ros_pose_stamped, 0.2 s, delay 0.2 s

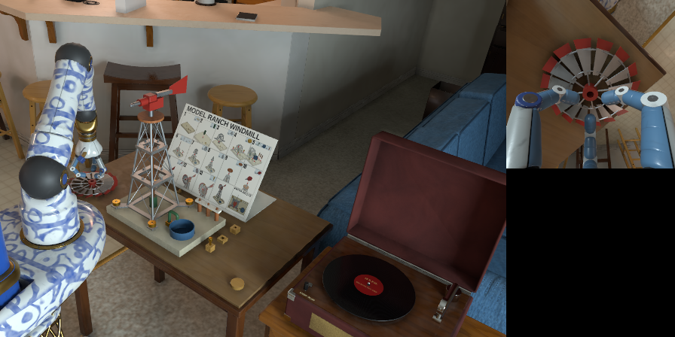R 472 220 55, -1 0 -100, 11 99 0, 36, tips 0 -26 133, 22 13 133, -23 12 133. Base. Camera -702 -831 1009, 81 30 -51, 39 -92 8
pose: {position: {x: 0.4723, y: 0.2195, z: 0.0548}, orientation: {x: -0.053, y: -0.999, z: 0.001, w: 0.003}}
gripper: {position: 0.0356}
thumb: {thumb_x: 0.0000, thumb_y: -0.0259, thumb_z: 0.1328}
index: {index_x: 0.0222, index_y: 0.0128, index_z: 0.1326}
middle: {middle_x: -0.0226, middle_y: 0.0125, middle_z: 0.1327}
base: {forward: 0.0000, left: 0.0000, turn_left: 0.000}

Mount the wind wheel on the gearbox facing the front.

pose: {position: {x: 0.4750, y: 0.2194, z: 0.0231}, orientation: {x: -0.053, y: -0.999, z: 0.001, w: 0.003}}
gripper: {position: 0.0363}
thumb: {thumb_x: 0.0000, thumb_y: -0.0258, thumb_z: 0.1329}
index: {index_x: 0.0220, index_y: 0.0132, index_z: 0.1328}
middle: {middle_x: -0.0229, middle_y: 0.0125, middle_z: 0.1328}
base: {forward: -0.0002, left: -0.0002, turn_left: 0.000}
